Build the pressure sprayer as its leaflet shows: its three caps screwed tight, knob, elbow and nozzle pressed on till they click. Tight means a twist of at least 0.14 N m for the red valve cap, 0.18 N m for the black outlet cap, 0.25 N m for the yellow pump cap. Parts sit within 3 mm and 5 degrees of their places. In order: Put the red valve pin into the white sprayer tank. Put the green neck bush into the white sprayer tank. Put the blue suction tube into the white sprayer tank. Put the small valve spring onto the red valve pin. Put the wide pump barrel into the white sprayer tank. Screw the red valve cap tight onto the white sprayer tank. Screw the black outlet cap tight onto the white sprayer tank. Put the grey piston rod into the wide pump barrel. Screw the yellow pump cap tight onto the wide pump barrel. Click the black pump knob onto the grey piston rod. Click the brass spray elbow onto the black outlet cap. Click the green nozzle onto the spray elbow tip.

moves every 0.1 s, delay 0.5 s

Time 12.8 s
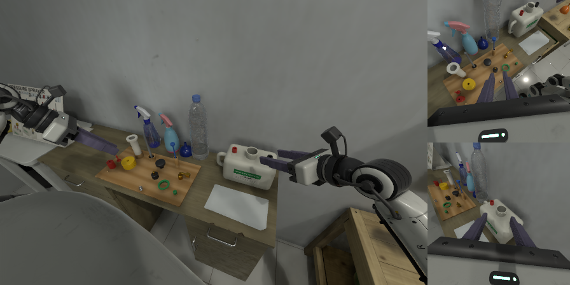C539 R547597348462555574590502544066e597587230 L413596352552581528564484425024e380576268 E536540

L466525513505485503500
L472521511504487502500
L484513507502492501500
hold
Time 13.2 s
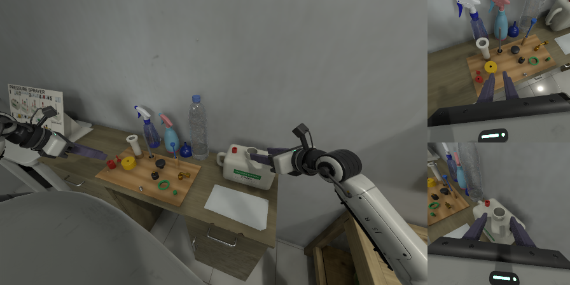C539 R543604359468559574592500540066e589586240 L390613362536581546584493447024e384582263 E536540

L500501500
hold
R499501502 L501502501501500500500
R497506508 L504506509502500500500
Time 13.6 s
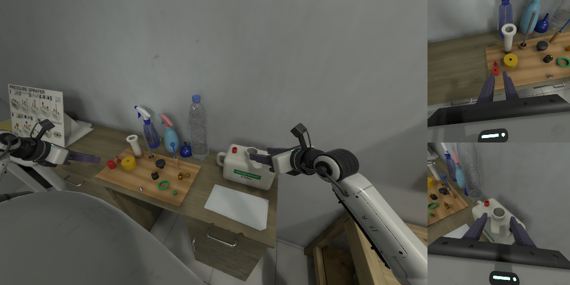C540 R544604359468559574592500539066e588586240 L376623367522579557594499465024e387587261 E536540

R494511514500501500500 L506511518503501500500
R493515518 L508518530501502500500
R492515520 L509523538499502500500
R493514518 L509525533e505502531
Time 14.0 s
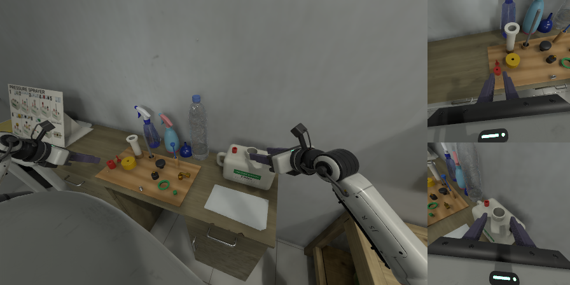C539 R544605359468559574592500539066e588586240 L376623368522579558594500465024e387587260 E536540

R494511514 L507524522e508506521
R496507509 L506521515
R498504506 L505518513
R499502503 L504513509
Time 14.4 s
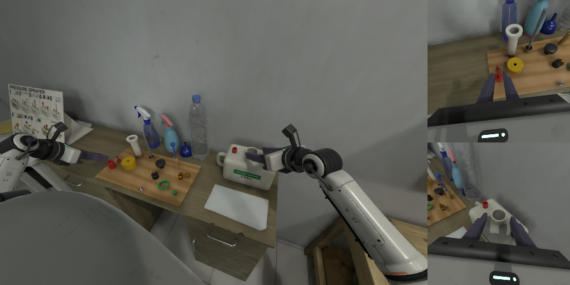C539 R540611367469559574592500539066e582585246 L379631380523578558593500463024e388588270 E536540

L503508506
hold
hold
hold
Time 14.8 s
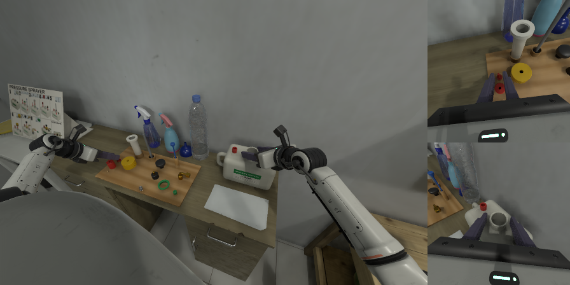C539 R538614372469559574592500539066e578584249 L382640388523578558593500463024e391589278 E536540

R500501500500500500460 L500500500500500500476
R500501500500500500460 L500500500
R500500500500500500460
hold
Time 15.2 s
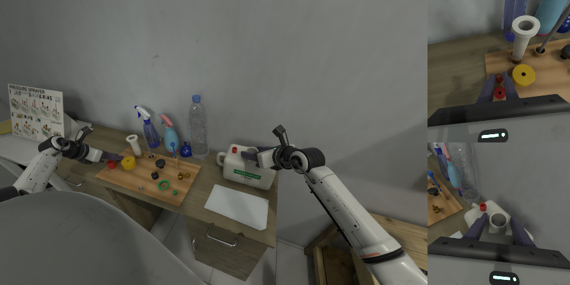C539 R538614372469559575592500539066e578584249 L383642390523578558593500463024e392590280 E536540

R500500500500500500460
R500500500500500500490
R500499500500500500490 L500495500
R500498500500500500490 L501484499
R499497499 L511475495
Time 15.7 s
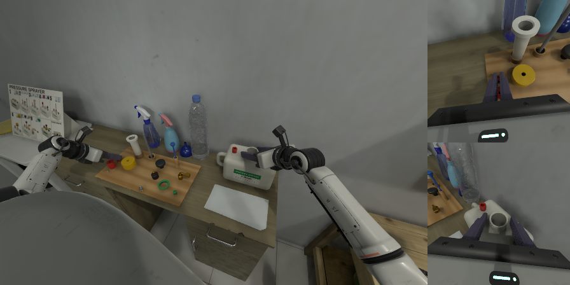C539 R538614372469559575592500539049e578584249 L383642390523578558593500463005e392590279 E536540

R499496497 L528473487499502500500
R498496494 L544476481500503500500e500506479
R497498492 L554479477500503500500e504510477
R496498490 L558481475500504499500e505509480
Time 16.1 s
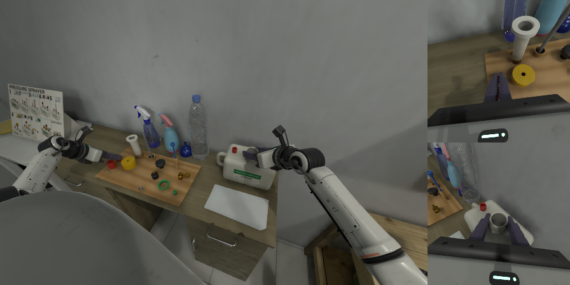C540 R538614372469559574592500539049e578584249 L383640390523578558593500463005e391589279 E536540

R495497488501500501500 L559482476499504499500e504506486
R496499488 L560483478499504499500
R497500490 L561483480500505499500
R497500493 L561483482500505499500
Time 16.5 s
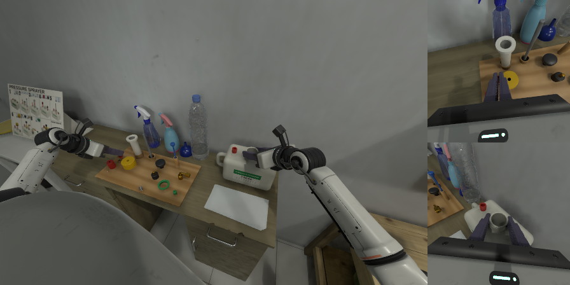C540 R538614370469559574592500539049e579584248 L394630385523578558592501461005e390590272 E536540

R498501495 L562483484499504499500
L563483486499504499500
R500501499 L563483488500505499500
L562483491500505499500
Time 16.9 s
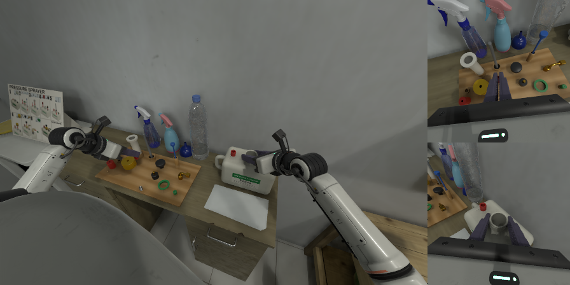C539 R536614365469559575592500538049e581588244 L423621374526578557590501456005e392593266 E536540

L563483493500505499500
L564483495500505499500e520494552
L564483498500504499500e529495554
L564484500500505499500e540497552
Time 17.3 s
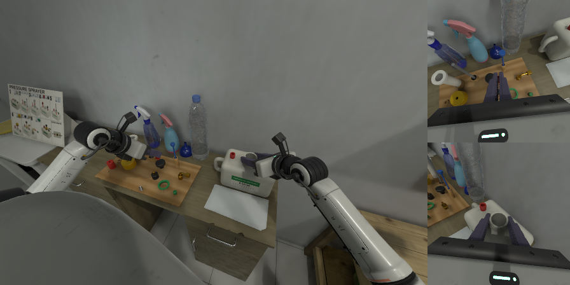C539 R535614363469559575592500538049e581589243 L447614368529578555588501452005e393594272 E536540

L564485502500505499500e550501546
L564485505500505499500e558503539
L563485507500505499500e556496534
L553493506500504499500e541491525
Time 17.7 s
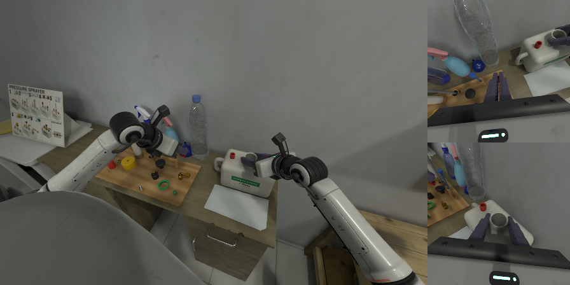C540 R535614363469559575592500538049e581589243 L475607364533578553584501446005e399591292 E536540

L536507505500503499500e522497510
L520515503
L508514501
L502508500
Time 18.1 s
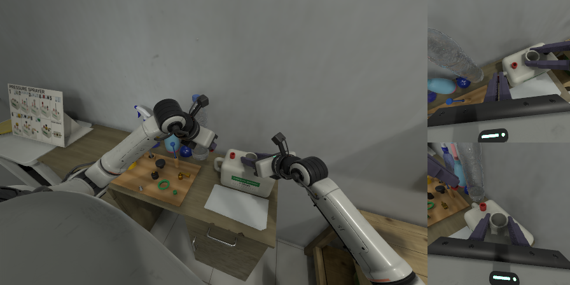C540 R535614363469559575592500538049e581589243 L507599366537578550580501440005e426590317 E536540

L500503500
hold
hold
hold
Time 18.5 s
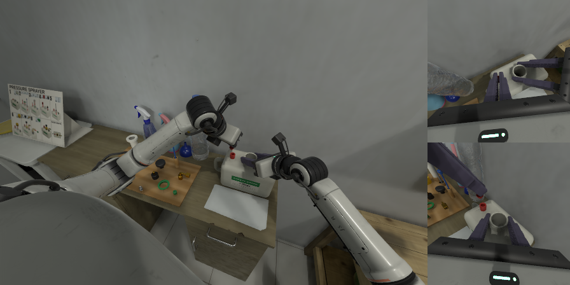C540 R535614363469559575592500538049e581589243 L520602368539578549578500438005e432590319 E536540

L500503500
L500506500
L500507500
L500507500
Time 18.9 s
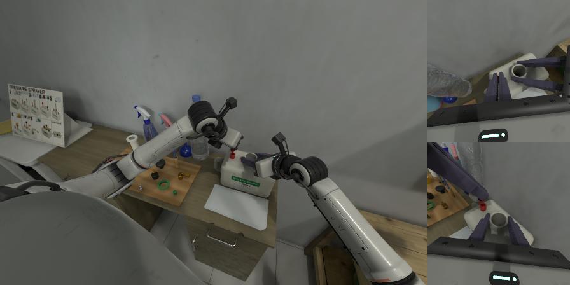C539 R535614363469559575592500538049e581589243 L520604368539578549578500438005e432590319 E536540

L500507500
L500507500
hold
L500502500
hold
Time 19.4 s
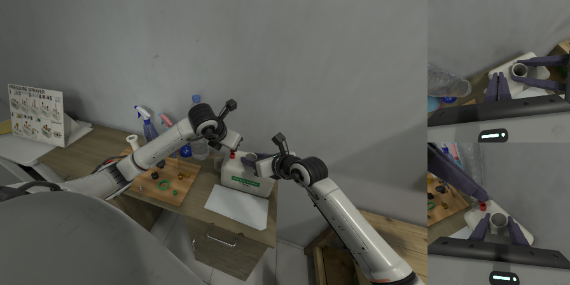C539 R535614363469559575592500538049e581589243 L520606368539578549578500438005e431591318 E536540

hold
L500499500500500500540
L500499500500500500540
L500500500500500500540
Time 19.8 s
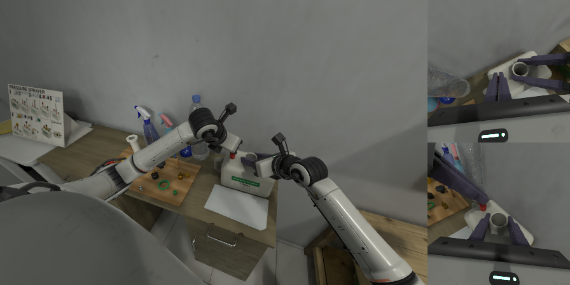C539 R535614363469559575592500539049e581589243 L521608368539578549578500438005e431592317 E536540

L500500500500500500540
L500500500500500500529
hold
L499498499
L496492495
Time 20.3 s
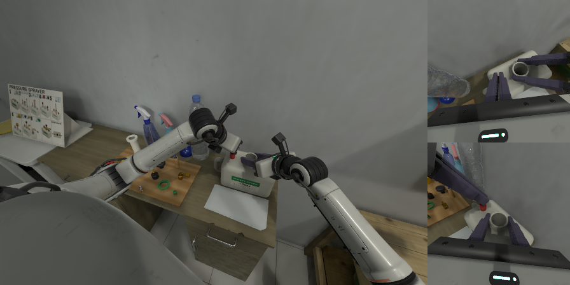C539 R535614363469559575592500538049e581589243 L521608368539578549578500438022e431592317 E536540

L491484490
L483476484499500501500
L475474481496501503500e486482510
L459485482491501507500e470469512
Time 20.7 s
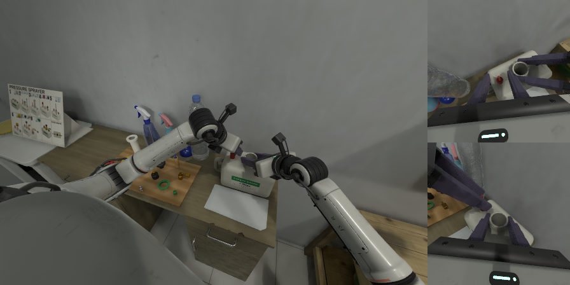C539 R535614363469559575592500538049e581589243 L520608368539578549578500438051e431591317 E536540

L445499484487500510500e457464505
L440508486488499510500e449467493
L441515487491500507500e449478478
L451518489495500504500e454486471
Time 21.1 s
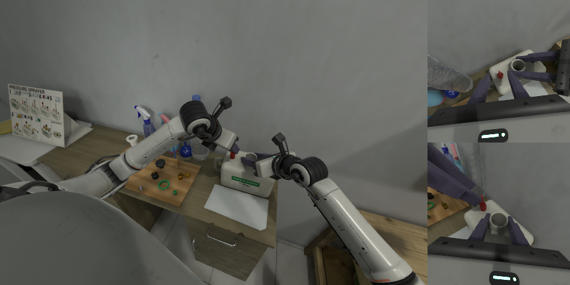C539 R535614363469559575592500538049e581589243 L515600363539579548578500438051e428589318 E536540

L461517492e467500468
L466517494e480523462
L463522494502500499500e491545446
L458528493503500497500e492546430
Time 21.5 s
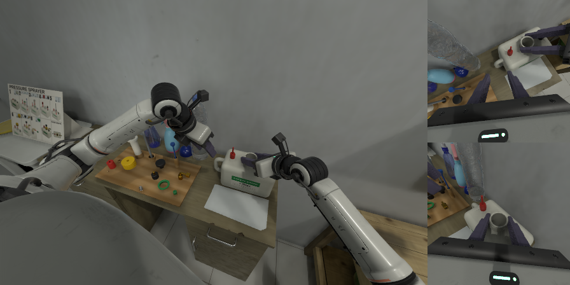C539 R535614363469559575592500538049e581589243 L491600356528589535578500438051e411576319 E536540

L455533493505500496500e491534417
L455536494508499495500
L458536495510499494500
L462533496510499494500
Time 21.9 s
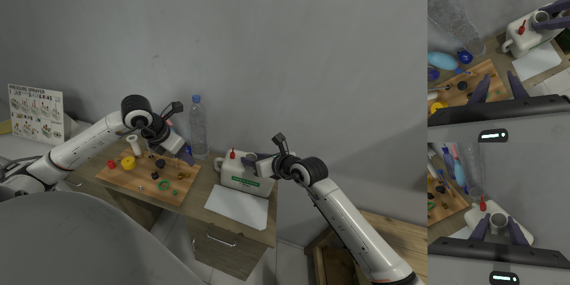C540 R535614363469559575592500539049e581589243 L472609352528590534578499437051e395583297 E536540

L470527496508499495500
L479520497506499496500
L488512499504499497500
hold
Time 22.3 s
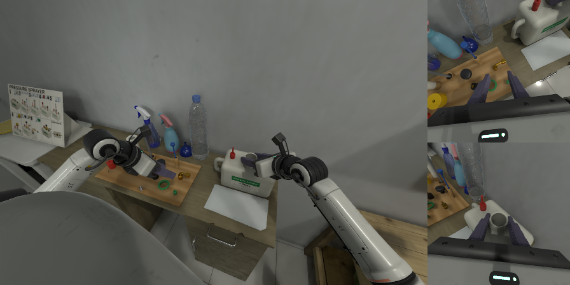C539 R535614363469559575592500539049e581589243 L453624349536583543578499437051e393594259 E536540

hold
hold
hold
L500500500500500500516
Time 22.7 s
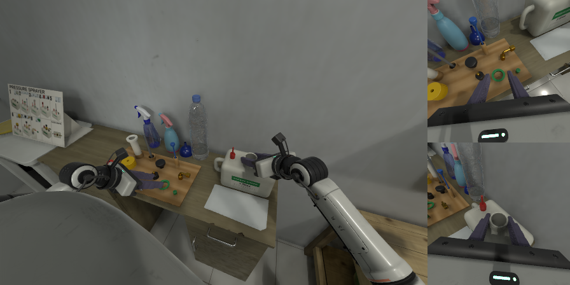C539 R535614363469559575592500538049e581589243 L443633348541576551578500437051e396594243 E536540

hold
hold
hold
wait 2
L501502500
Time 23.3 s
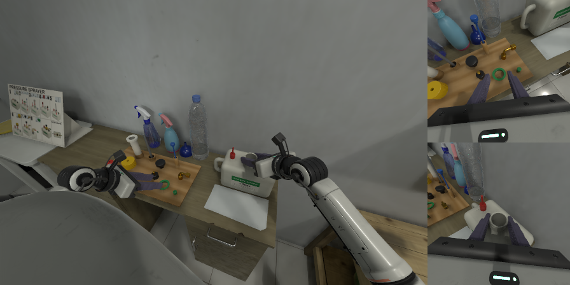C539 R535614363469559575592500538049e581589243 L443634348541575551578500438051e397594241 E536540

L503507503
L505512507
L507515510
L508516510
L507515509
